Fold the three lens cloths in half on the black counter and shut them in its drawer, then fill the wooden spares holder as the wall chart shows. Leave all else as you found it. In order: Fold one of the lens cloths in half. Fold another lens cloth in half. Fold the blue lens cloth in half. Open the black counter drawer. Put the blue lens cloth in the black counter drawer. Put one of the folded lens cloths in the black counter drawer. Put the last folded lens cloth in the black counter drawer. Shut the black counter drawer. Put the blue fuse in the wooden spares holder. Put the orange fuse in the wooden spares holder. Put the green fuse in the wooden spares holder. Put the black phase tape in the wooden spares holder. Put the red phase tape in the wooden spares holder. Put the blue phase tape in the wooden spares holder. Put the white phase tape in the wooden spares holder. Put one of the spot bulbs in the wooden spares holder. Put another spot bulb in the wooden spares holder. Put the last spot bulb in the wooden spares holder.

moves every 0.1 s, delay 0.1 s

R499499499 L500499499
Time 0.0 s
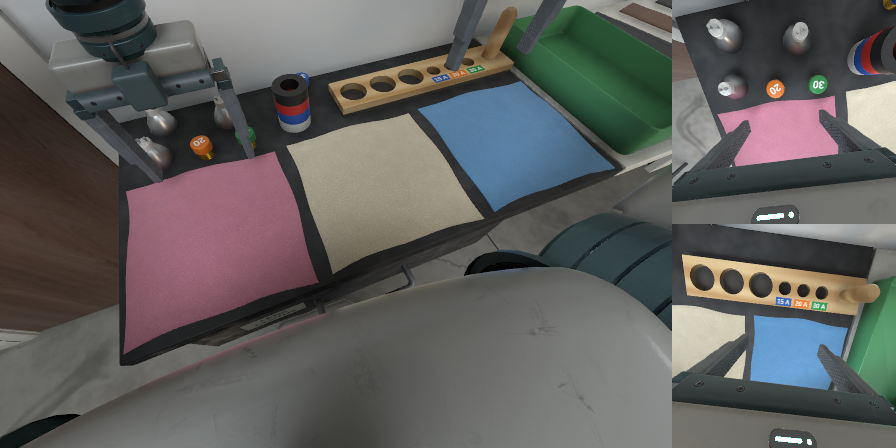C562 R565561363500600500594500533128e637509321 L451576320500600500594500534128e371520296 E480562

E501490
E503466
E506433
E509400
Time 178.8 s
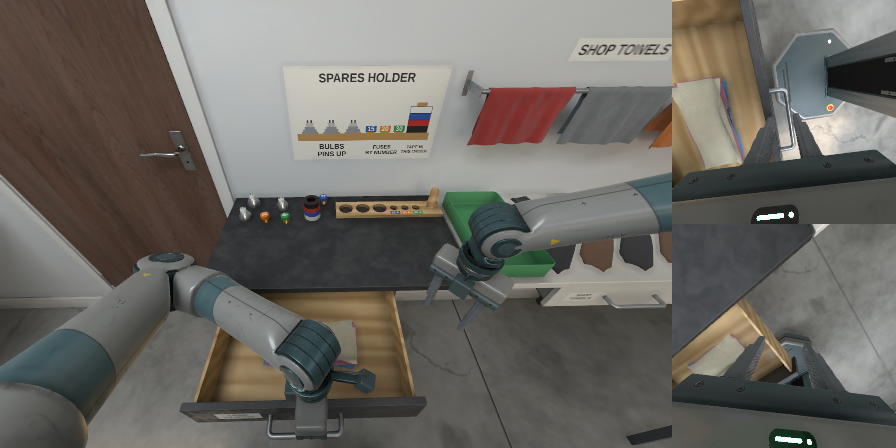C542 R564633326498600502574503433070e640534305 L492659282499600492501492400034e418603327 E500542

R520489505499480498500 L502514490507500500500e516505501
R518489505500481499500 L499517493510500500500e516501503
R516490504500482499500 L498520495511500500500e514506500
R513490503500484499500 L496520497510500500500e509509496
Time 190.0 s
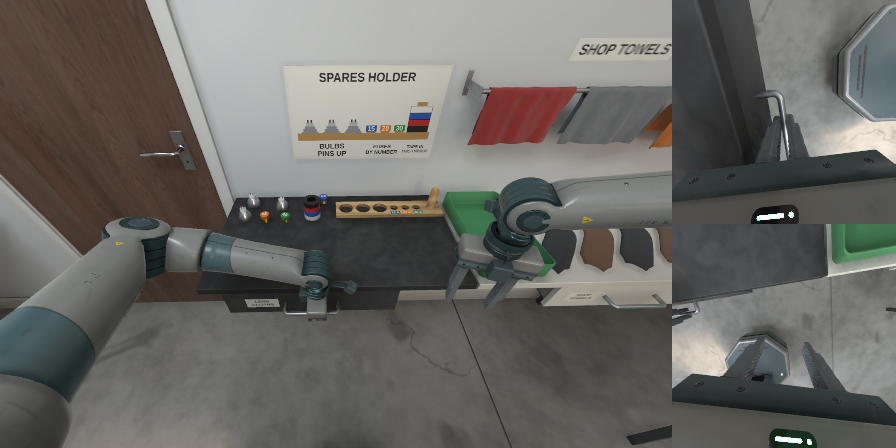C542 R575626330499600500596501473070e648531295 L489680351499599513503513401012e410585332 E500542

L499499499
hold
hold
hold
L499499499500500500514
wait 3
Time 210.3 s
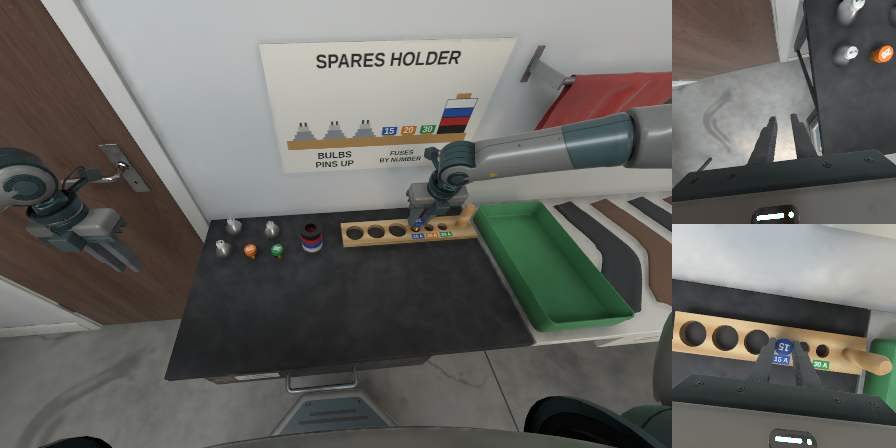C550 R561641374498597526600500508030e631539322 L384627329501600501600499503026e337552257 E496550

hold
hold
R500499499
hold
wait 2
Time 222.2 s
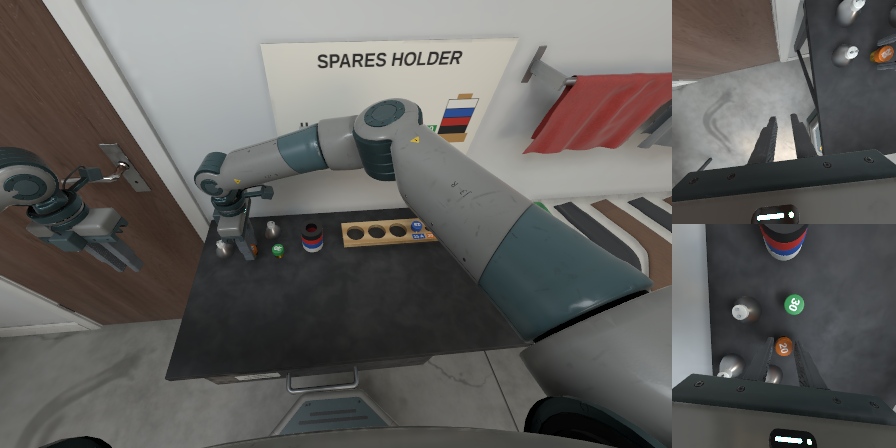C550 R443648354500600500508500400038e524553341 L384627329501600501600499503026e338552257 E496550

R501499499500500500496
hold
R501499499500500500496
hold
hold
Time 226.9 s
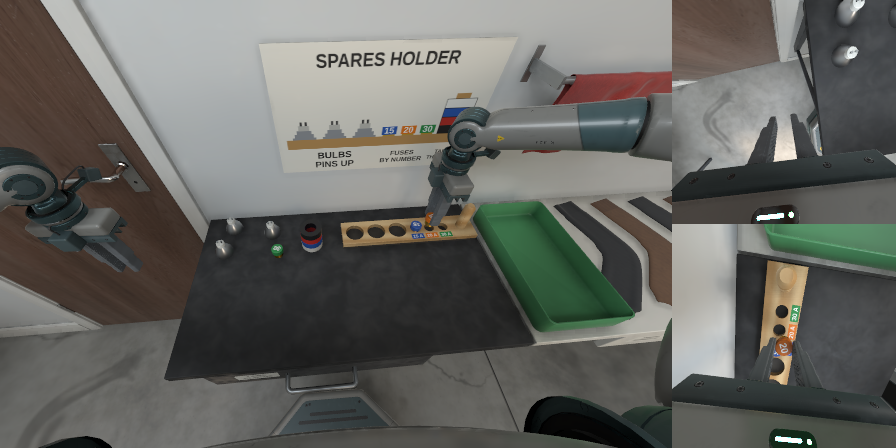C550 R570634371500600500508500400030e633539320 L384627329501600501600499503026e337552257 E496550

R519505506
R513503503
R509502502
R505501501
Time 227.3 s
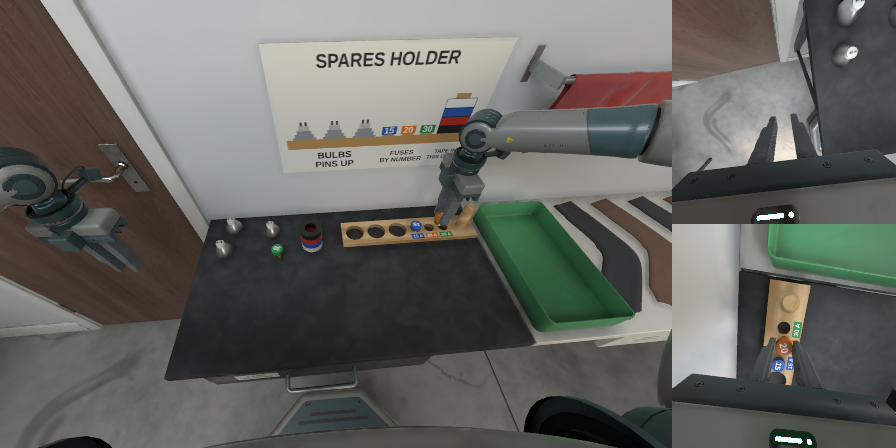C550 R577636374500600500508500400030e635541318 L384627329501600501600499503026e337552257 E496550

hold
hold
hold
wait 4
R496500499
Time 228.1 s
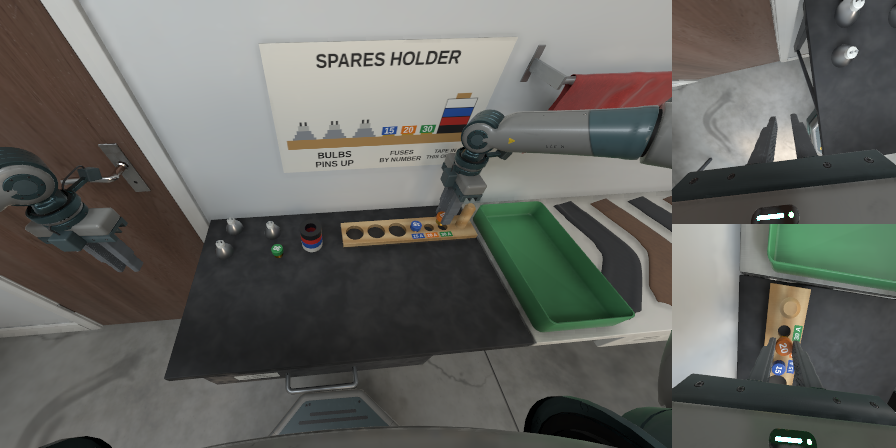C550 R579637374500600500508500400030e636541318 L384627329501600501600499503026e337552257 E496550

R492501499
R489503498
R488505499
R488507499
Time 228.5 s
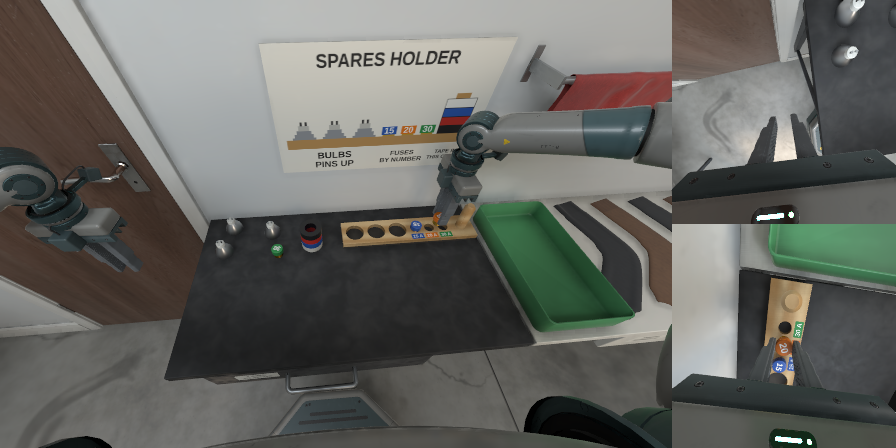C550 R576637374500600500508500400030e635541319 L384627329501600501600499503026e337552257 E496550

R489509499
R492509499
R495508499
R498505499
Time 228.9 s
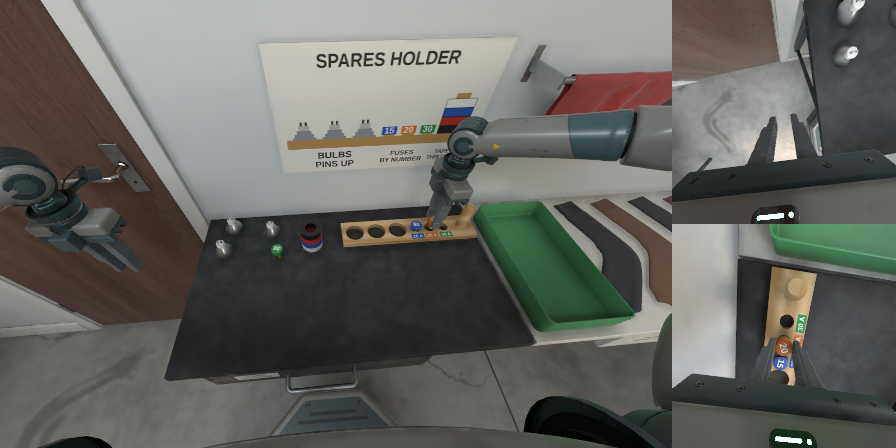C550 R572641374500600500508500400030e632543321 L384627329501600501600499503026e337552257 E496550

hold
hold
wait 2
R500501499
R501503499
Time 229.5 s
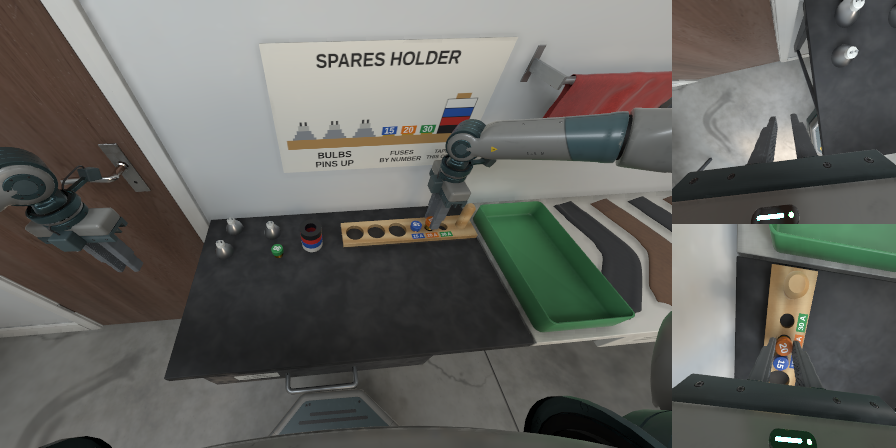C550 R572642374500600500508500400030e632544322 L384627329501600501600499503026e337552257 E496550

R501504499
R501504499
R500504499
R500504499
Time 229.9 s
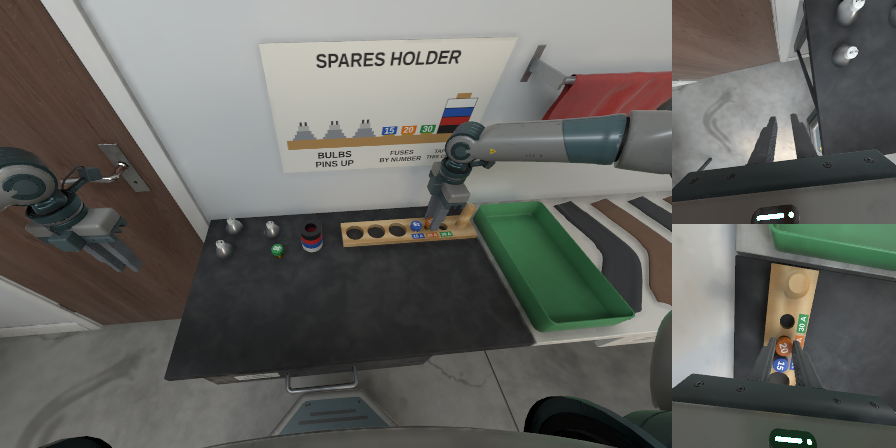C550 R572643374500600500508500400030e632544322 L384627329501600501600499503026e337552257 E496550

R501504499
R501504499
R501503499
R501503499e499499501
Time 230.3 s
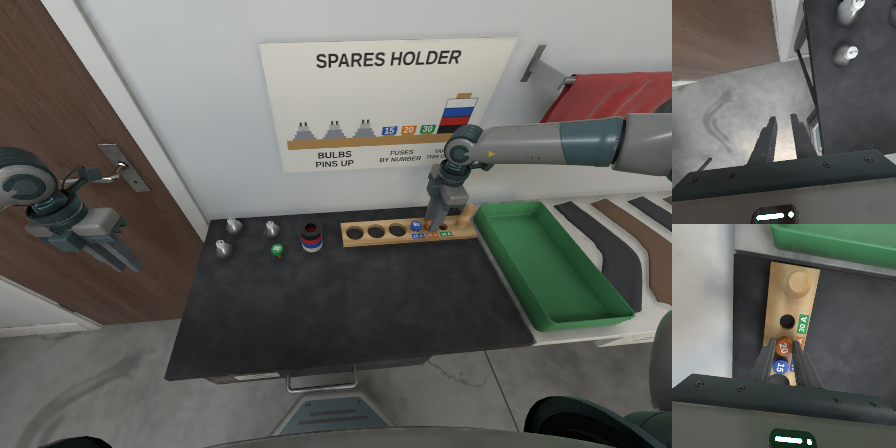C550 R572645374500600500508500400030e631545322 L384627329501600501600499503026e337552257 E496550

R501503499
R500504499
hold
R500499499
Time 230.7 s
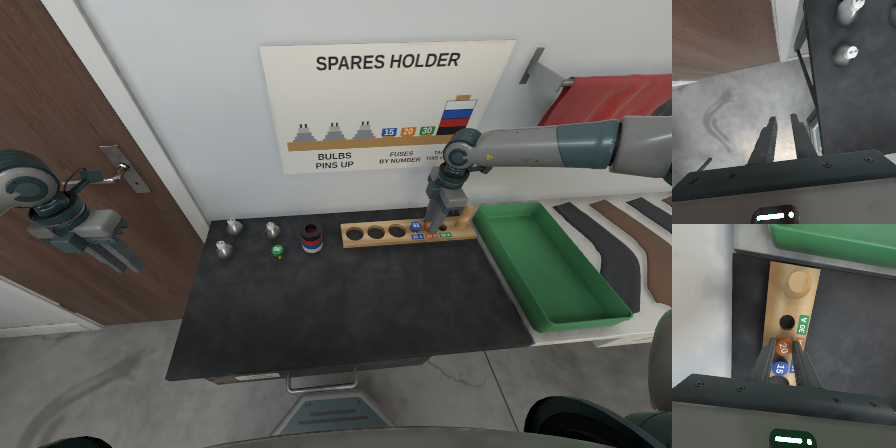C550 R572647374500600500508500400030e631546323 L384628329501600501600499503026e337552257 E496550

hold
hold
hold
hold
hold
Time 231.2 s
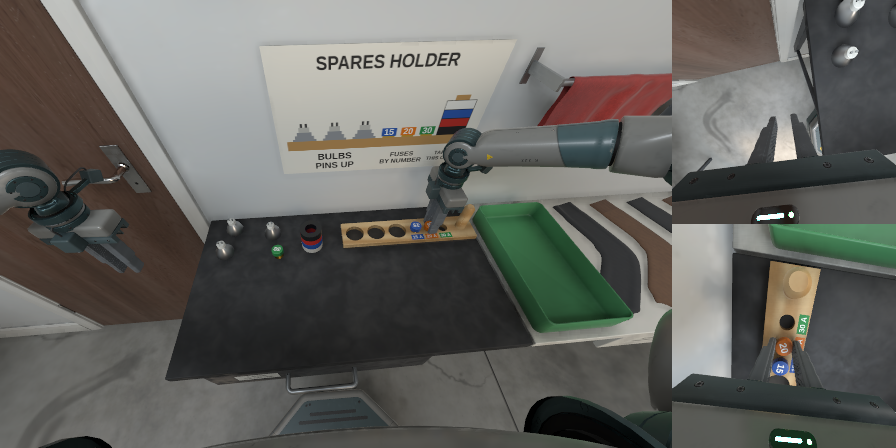C550 R572647374500600500508500400030e631546322 L384628329501600501600499503026e337552257 E496550

R501499499501500500520
hold
hold
R500499499
hold
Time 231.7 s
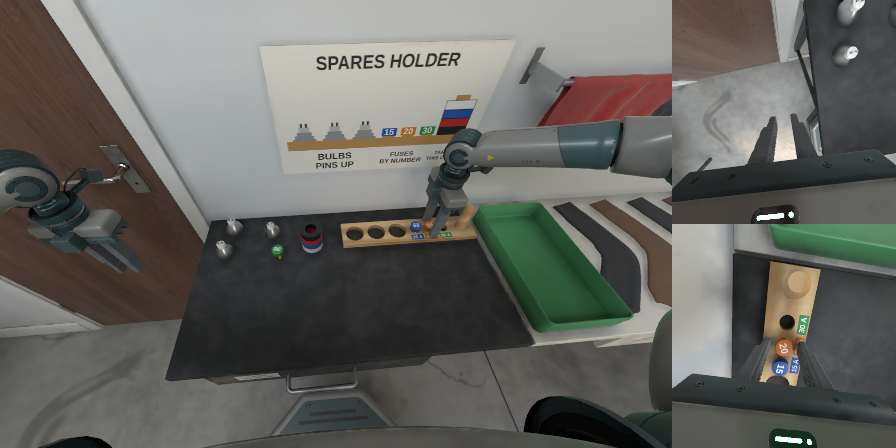C550 R572647374500600501508501400050e631546322 L384628329501600501600499503026e337552257 E496550

hold
R500497499
R500493499
R500486499499500501500
R499481498
R498479497
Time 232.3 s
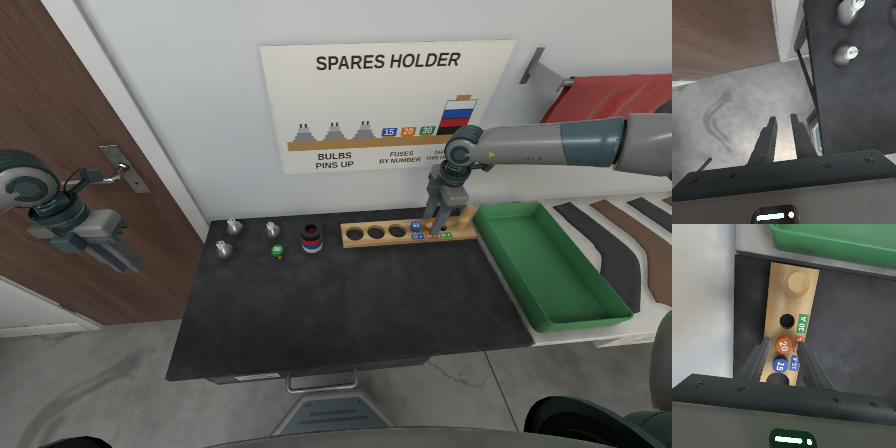C550 R572644374500600500508500400050e632545322 L384628329501600501600499503026e337552257 E496550

R495479494
R487480491
R478481486
R465484481
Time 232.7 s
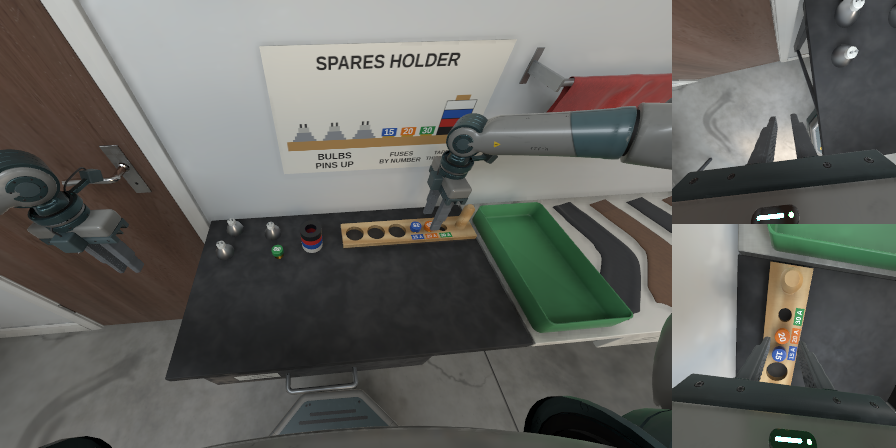C550 R569637372499600500508500400050e632542321 L384628329501600501600499503026e337552257 E496550

R456486477e479490516
R449488476e473490520
R445489476e467490523
R445492478
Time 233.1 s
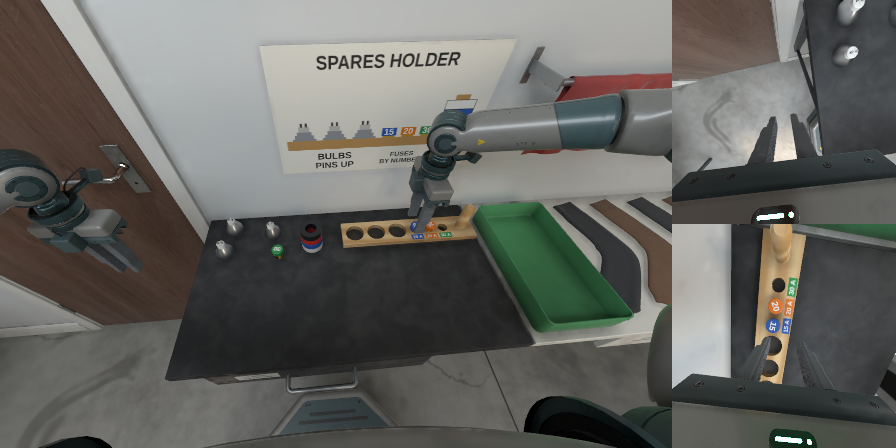C550 R554632365500600500508500400050e627538325 L384628329501600501600499503026e337552257 E496550

R447493482
R449494485
R450495488
R450495489
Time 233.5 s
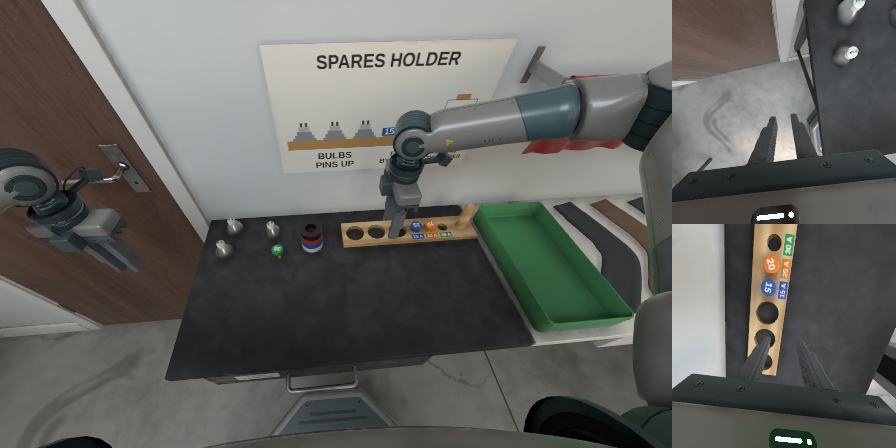C550 R536630359500600500508500400050e614536333 L384628329501600501600499503026e337552257 E496550

R450496490e456498520
R449496490e453498519
R449496491e453498517
R449497491e453500515
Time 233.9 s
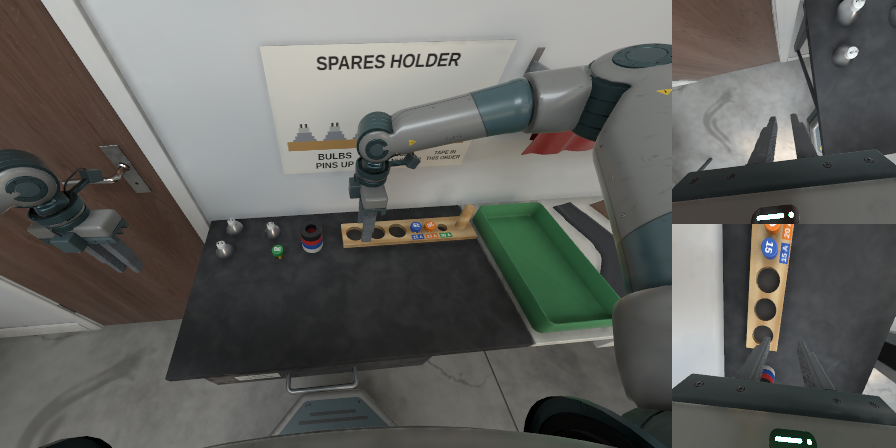C550 R518629356500600500508500400050e600536340 L384628329501600501600499503026e337552257 E496550

R450497492
R450497492
R450497493
R450498494
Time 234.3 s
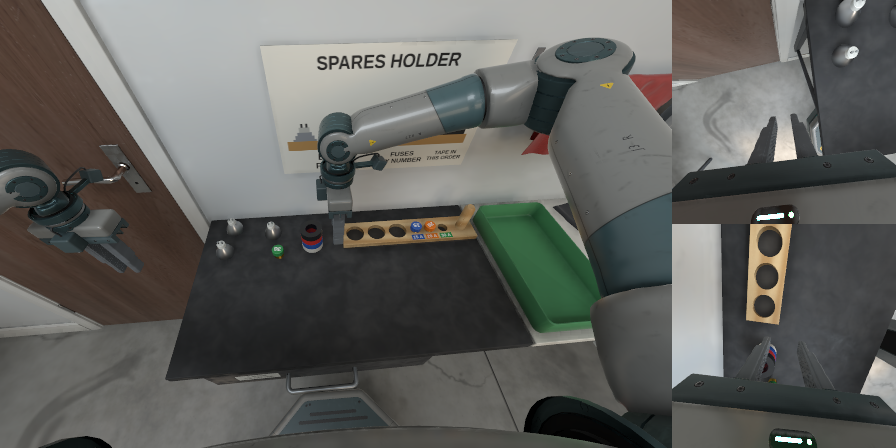C550 R501628354500600499508499400050e584536345 L384628329501600501600499503026e337552257 E496550

R451498495
R453500496
R454503497
R456510499e454510501
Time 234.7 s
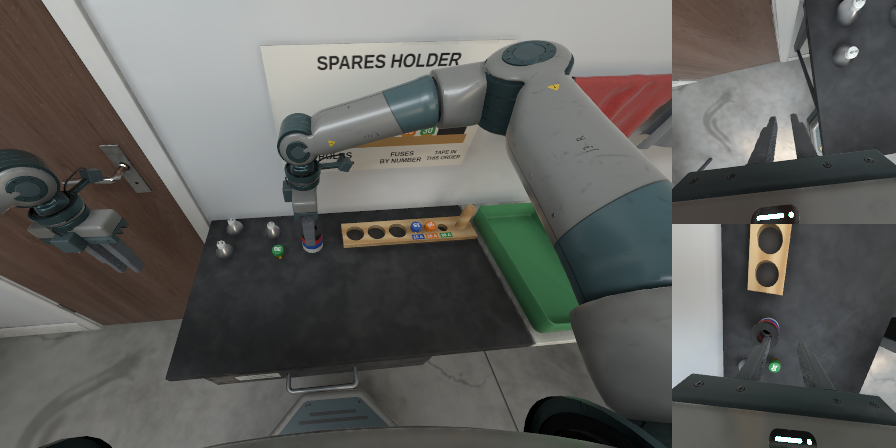C550 R484628353500600499508499400050e568537347 L384628329501600501600499503026e337552257 E496550

R458516500
R463520502
R468521502
R474519502
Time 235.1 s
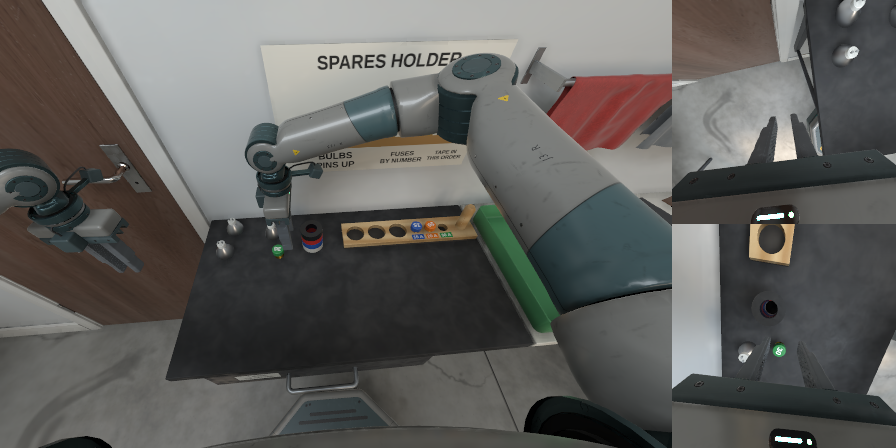C550 R470634353500600499508499400050e553541348 L384628329501600501600499503026e338552257 E496550

R479516502
R486511502
R491507501
R496503500
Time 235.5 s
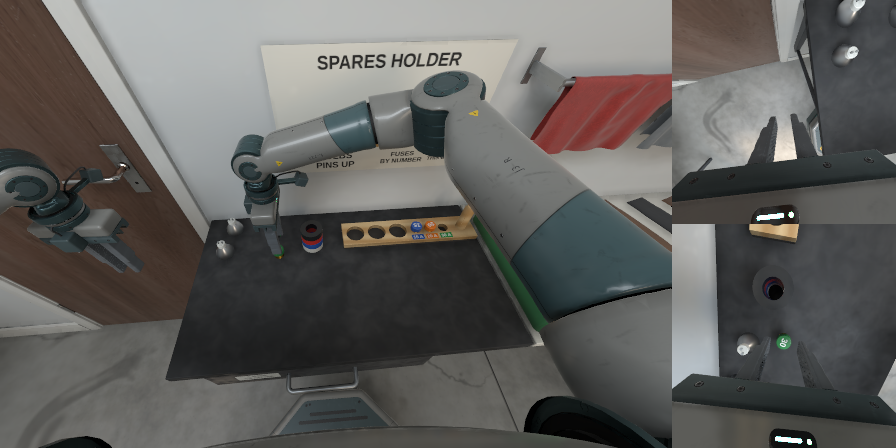C550 R463639354500600499508499400050e544546347 L384628329501600501600499503026e338552257 E496550

hold
hold
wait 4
R502499500
hold
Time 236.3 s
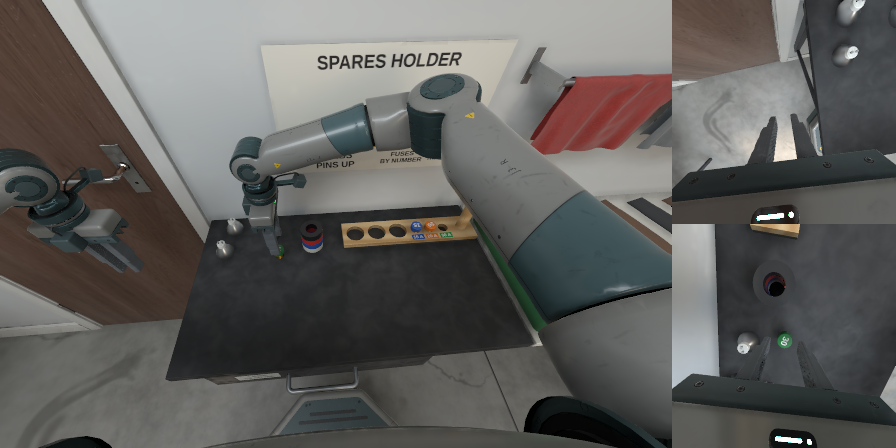C550 R462640354500600500508500400050e543547347 L384628329501600501600499503026e338552257 E496550

hold
R501499499
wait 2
R501501499
R501503498
R501506498
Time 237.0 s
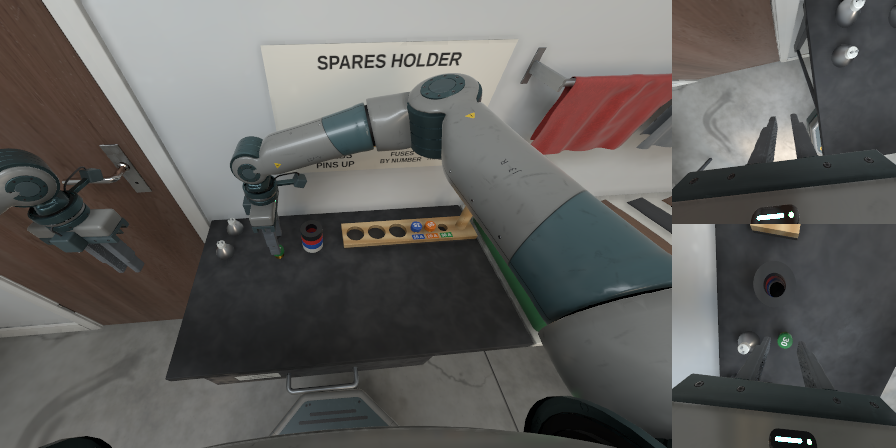C550 R462640354500600500508500400050e543547347 L384628329501600501600499503026e338552257 E496550

R501509498
R501511498
R501511499
R501511499
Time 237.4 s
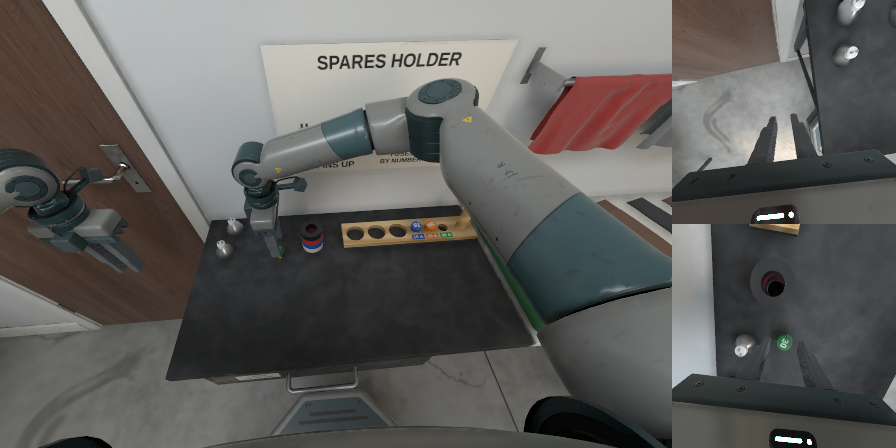C550 R462643354500600499508500400050e543549347 L384628329501600501600499503026e338552257 E496550

R501511499
R501509498
R501507498
hold
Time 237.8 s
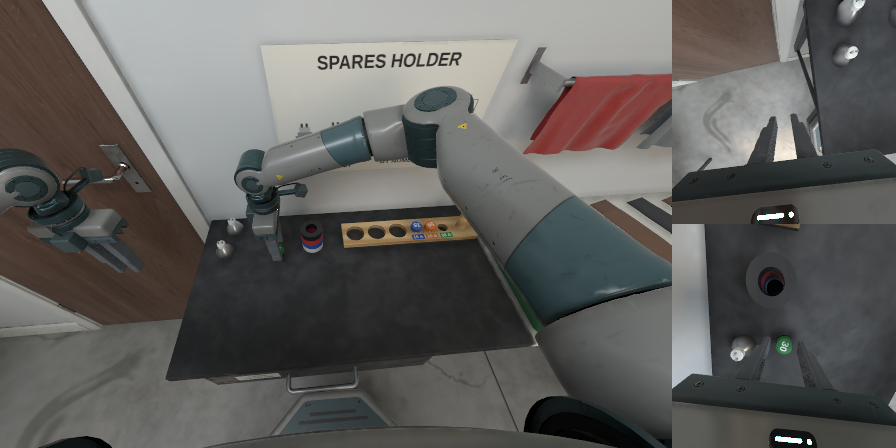C550 R462647354500600500508500400050e543551347 L384628329501600501600499503026e338552257 E496550

hold
hold
hold
R501499499500500499496
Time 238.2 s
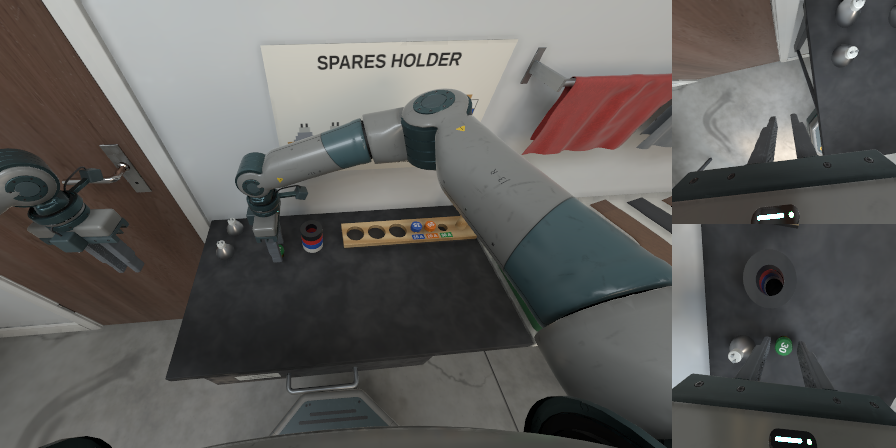C550 R462648354500600500508500400050e543552347 L384628329501600501600499503026e338552257 E496550

hold
R501499499500500500496
hold
R501499499501500500496
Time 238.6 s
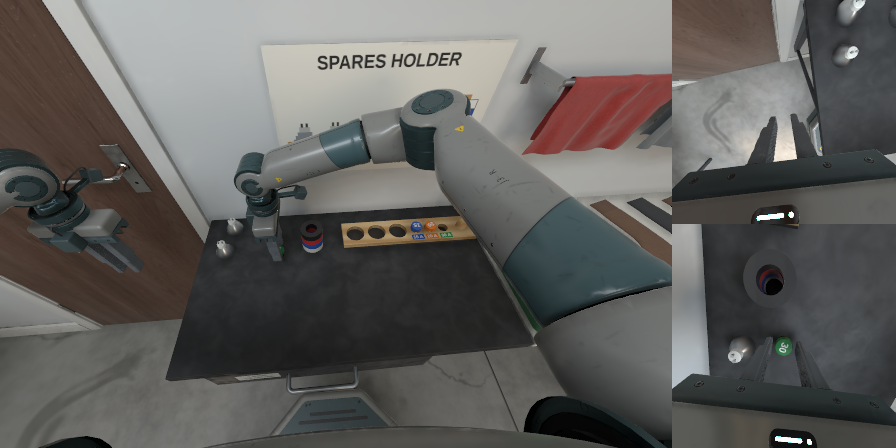C550 R462648354500600500508499400042e542552346 L384628329501600501600499503026e338552257 E496550

hold
R501499499500500500496
hold
R501499500500501500496
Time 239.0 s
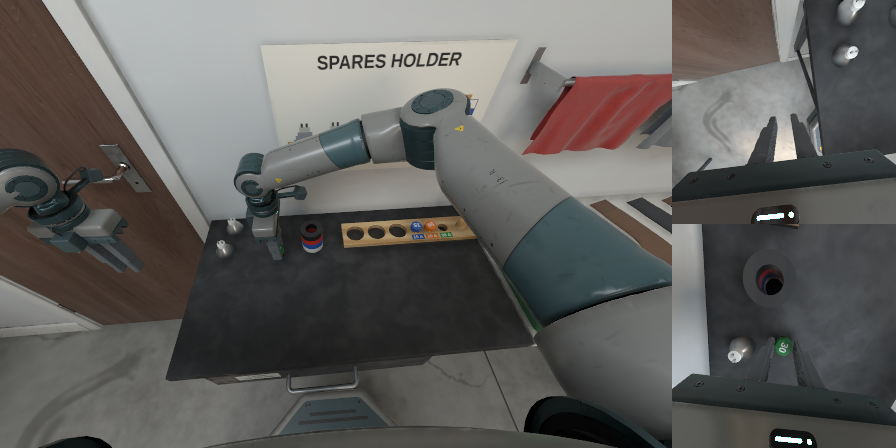C550 R462648354500600500508500400034e542552346 L384628329501600501600499503026e338552257 E496550

hold
R501499499500500500496
hold
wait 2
R501497499
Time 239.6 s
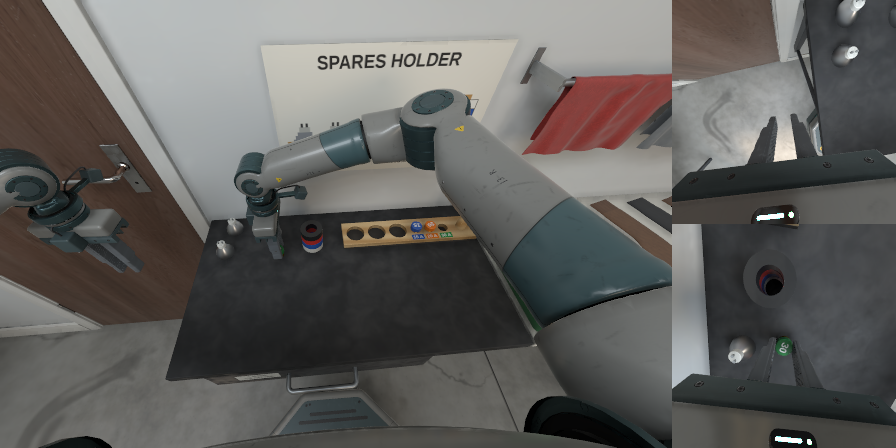C550 R462648354500600500508500400030e542552346 L384628329501600501600499503026e338552257 E496550

R501494499
R501488499
R501482498
R502476497
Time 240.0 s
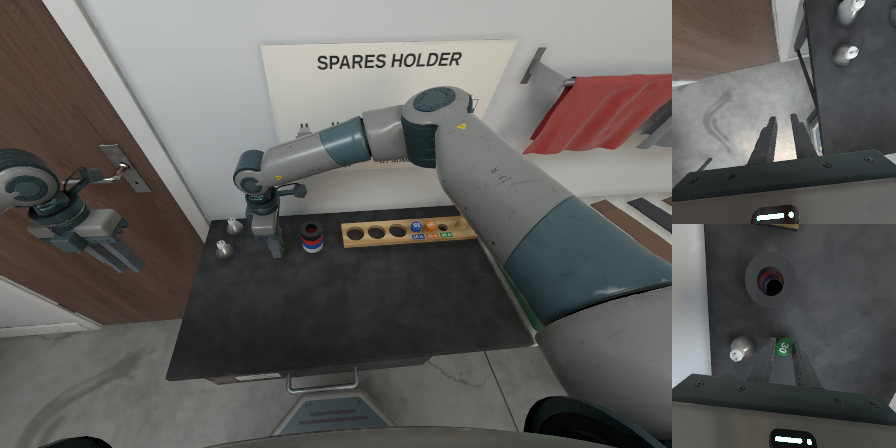C550 R462646354500600500508500400030e542551346 L384628329501600501600499503026e338552257 E496550

R503472497
R505470496
R509469494
R520468492
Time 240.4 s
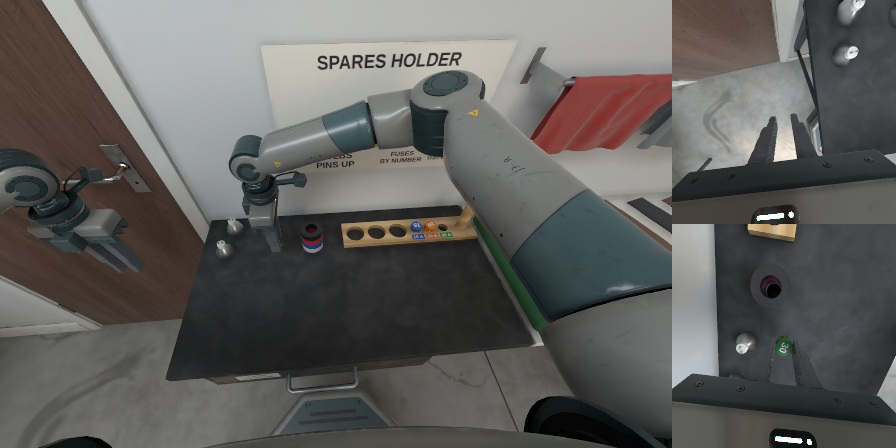C550 R463637353500600500508500400030e544546347 L384628329501600501600499503026e338552257 E496550

R533468491e531474502
R545473491
R551479492
R552488495
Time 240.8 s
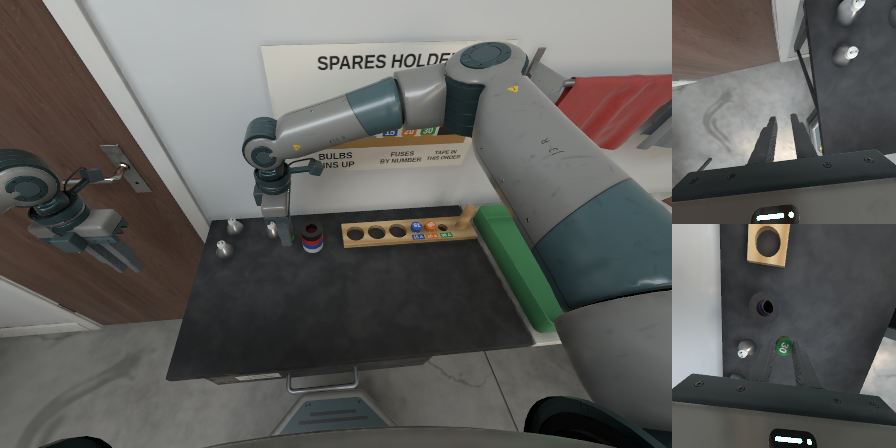C550 R474627350500600500508500400030e554537347 L384628329501600501600499503026e338552257 E496550

R550494499
R548498502
R548500504
R549500506
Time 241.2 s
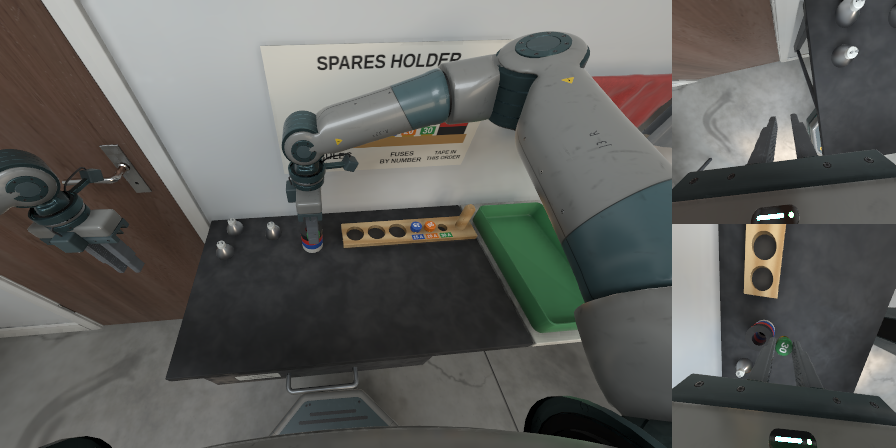C550 R490625350500600500508500400030e570534347 L384628329501600501600499503026e337552257 E496550

R550500507e545498492
R551501508e546497490
R551501509
R551501510
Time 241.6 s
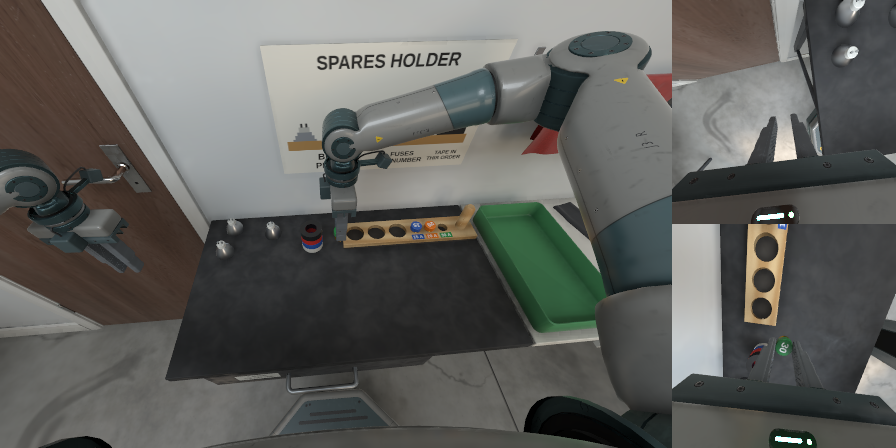C550 R507626353500600500508500400030e586534344 L384628329501600501600499503026e337552257 E496550

R551501510
R552501511
R552501511
R552502512
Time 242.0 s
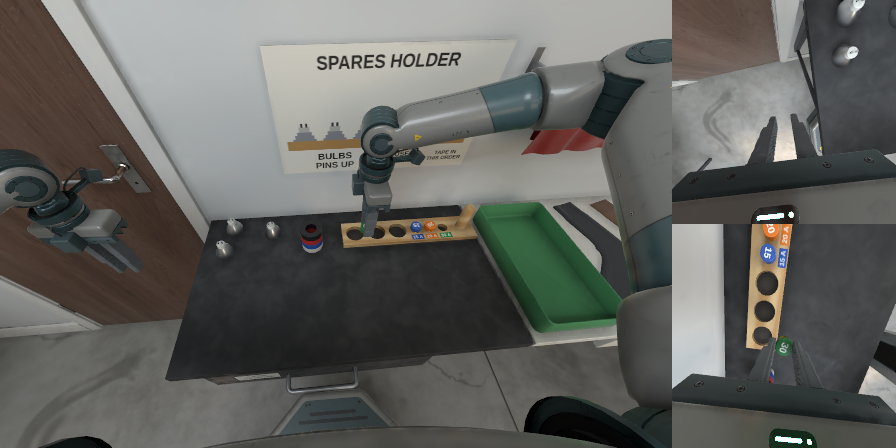C550 R524626357500600500508500400030e602534339 L384628329501600501600499503026e337552257 E496550

R551502512e538503481
R551503512e536501480
R550502512
R550502512
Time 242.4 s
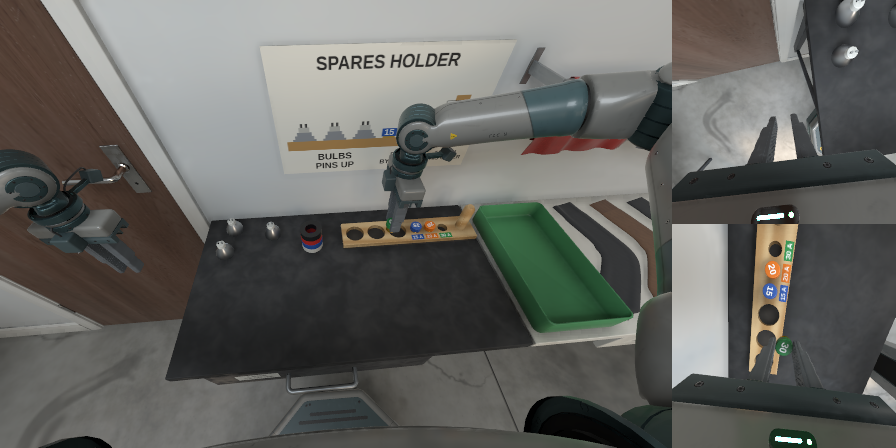C550 R541627361500600500508500400030e616535332 L384628329501600501600499503026e337552257 E496550

R551503512
R553504513
R555506515e530506477
R556507516e527506478
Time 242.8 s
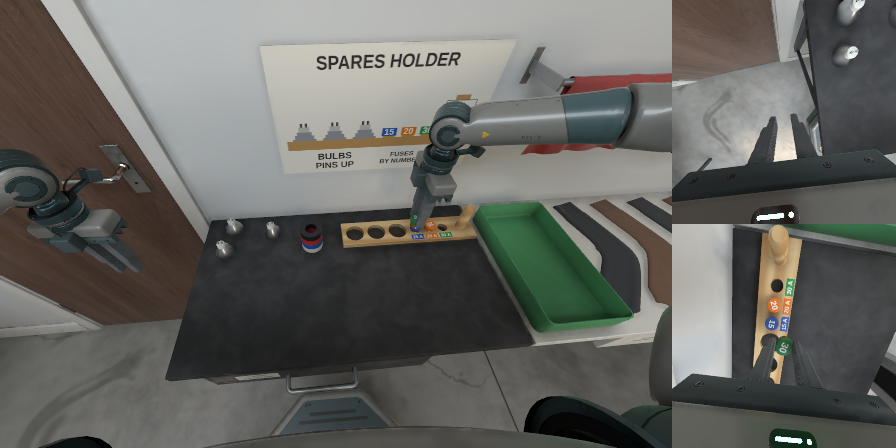C550 R558629366500600499508499400030e627537325 L384628329501600501600499503026e337552257 E496550

R555509517e522506481
R548510515
R540512513
R528511511
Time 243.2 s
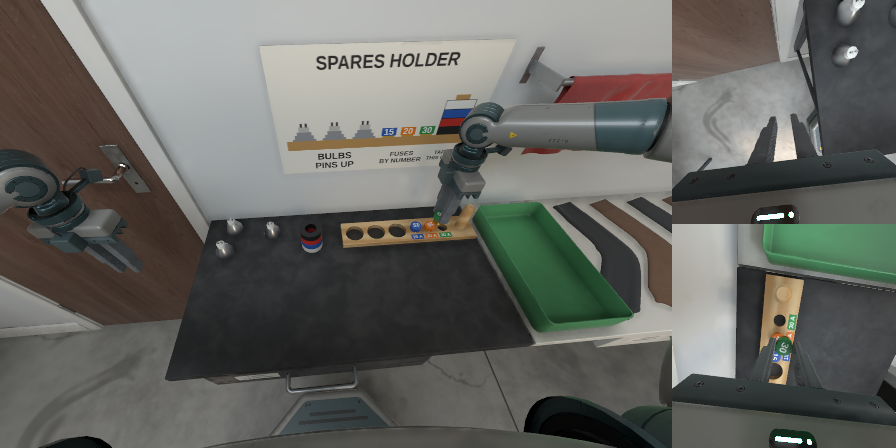C550 R576632371500600499508499400030e636539317 L384628329501600501600499503026e337552257 E496550

R519512509
R511513506
R506514504
R503512502
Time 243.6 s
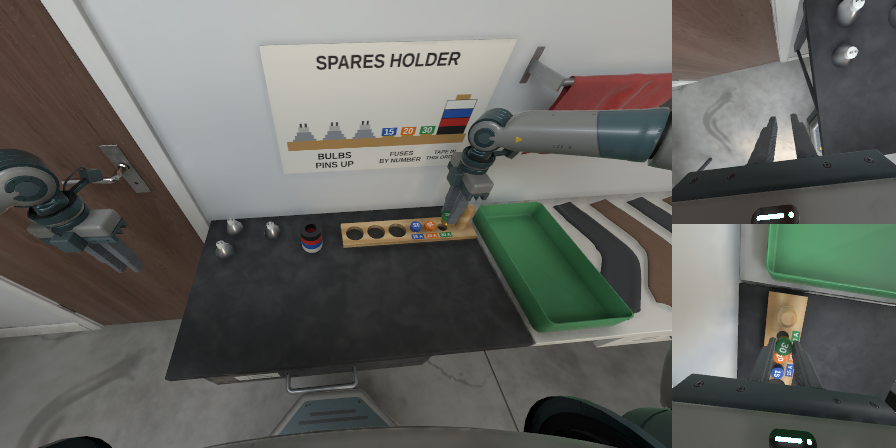C550 R582637374500600499508499400030e638542316 L384628329501600501600499503026e337552257 E496550

R501509501
hold
hold
hold
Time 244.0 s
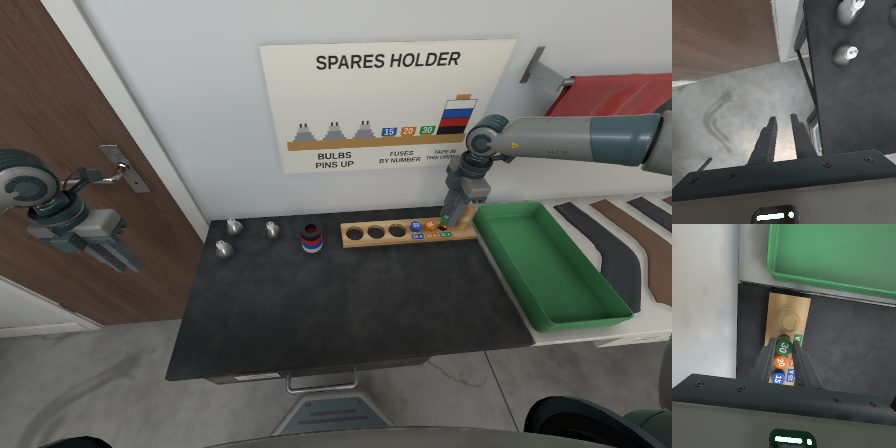C550 R583640375500600499508499400030e637544316 L384628329501600501600499503026e337552257 E496550

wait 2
R500502499
R500504499
R500506499
R500506499501500500500
R500505498
